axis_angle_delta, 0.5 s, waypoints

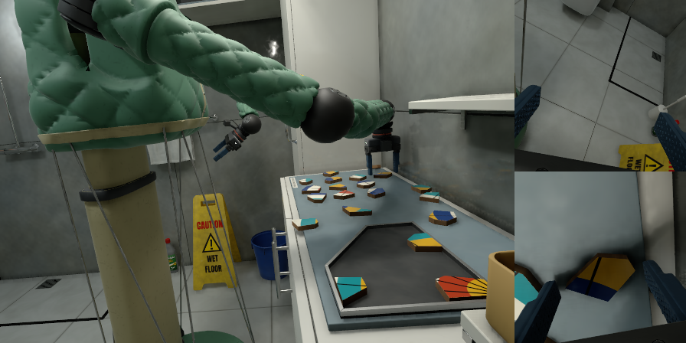R 741 264 36, 1 0 -100, 98 17 0, 81. L 64 433 122, -82 -14 -55, -29 94 20, 110. Camera 515 -878 305, -20 96 -20, 98 18 -11

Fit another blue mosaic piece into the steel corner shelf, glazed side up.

right position: -0.1 0.1 -0.4
left position: 0.0 0.0 0.0
